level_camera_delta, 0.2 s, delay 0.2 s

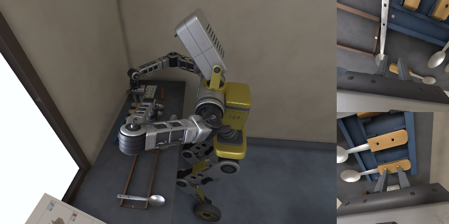R -227 730 951, 0 100 0, -99 0 13, 27. L -100 720 641, 3 100 0, 5 0 100, 28. Base. Camera 792, -2 66 75, 100 3 0

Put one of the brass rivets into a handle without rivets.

R524487563500500500500 L463514465501494519500 B500500500
